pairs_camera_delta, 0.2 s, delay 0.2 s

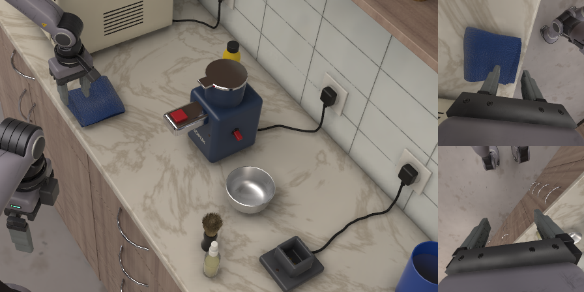R -316 128 1155, -9 65 76, 19 -74 65, 94. L -359 -129 1667, -8 63 77, -83 38 -41, 46. Camera 1277, 9 -65 -76

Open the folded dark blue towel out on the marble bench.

R: position x=+0 y=+0 z=+0 | L: position x=-7 y=+26 z=+20 rotation rx=+4.9 ry=+6.3 rz=-4.8
